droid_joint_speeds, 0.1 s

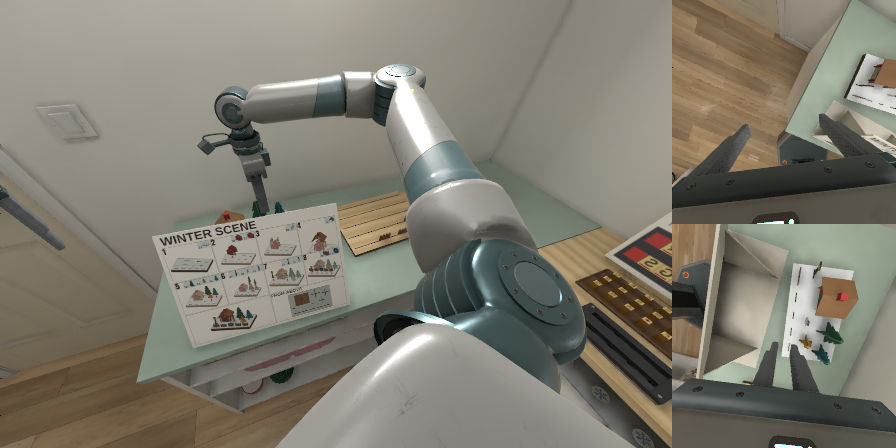R joints 105 48 -103 100 101 -86 -18, 609 -289 215, -3 2 -100, 93 -37 -3, 22. L joints 104 27 -91 80 101 -98 58, 684 160 308, -1 0 -100, 9 -100 0, 128. Torso joints 704. Base. Head -47 44. Camera 113 -61 633, 49 -53 -70, -73 -68 0

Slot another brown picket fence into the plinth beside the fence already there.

[-0.01, 0.56, 0.00, 0.33, -0.13, -0.06, -0.21, 0.82, 0.00, 0.00, 0.00, 0.00, 0.00, 0.00, 0.00, 0.00, 0.000, 0.000, 0.000, 0.00, 0.00, 0.00]
